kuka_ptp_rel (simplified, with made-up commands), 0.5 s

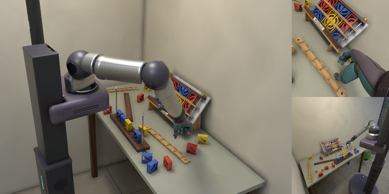R joints 66 83 42 96 -29 3 -49, 511 -135 103, -1 14 -99, 93 36 4, 35, tips 15 22 124, 24 72 126, 6 72 125, -10 40 66, -21 39 59. Torso joints 889. Base. Camera -371 -1081 960, 51 73 -45, 83 -56 4

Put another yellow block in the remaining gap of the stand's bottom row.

PTP_REL {A1 -0.10, A2 -0.06, A3 -0.07, A4 0.06, A5 0.04, A6 -0.11, A7 0.05}
GRIP(35.4)
SET_base({forward -8.1, left -66.6, turn_left 0.02})
